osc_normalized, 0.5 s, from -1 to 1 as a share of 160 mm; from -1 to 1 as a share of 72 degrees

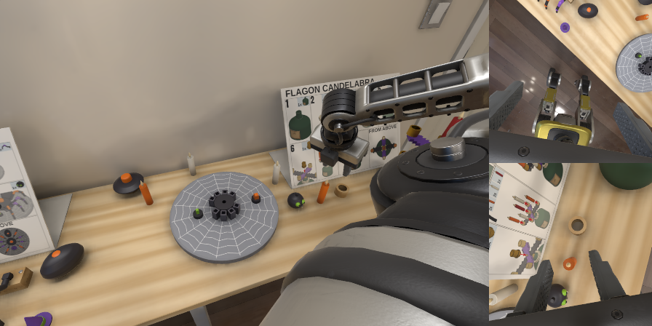R 215 -542 928, -2 -42 -91, -100 4 0, 45. L 400 64 1299, 0 0 -100, 0 -100 0, 110. Base. Head -48 41. Camera 97 -63 1318, 50 -56 -66, -74 -67 0

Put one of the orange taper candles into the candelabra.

[0.045, 0.053, -0.123, 0.010, -0.001, 0.064, 0.19, 0.000, 0.000, 0.000, 0.000, 0.000, 0.000, -1.00, 0.000, 0.000, 0.000, 0.000, 0.000]
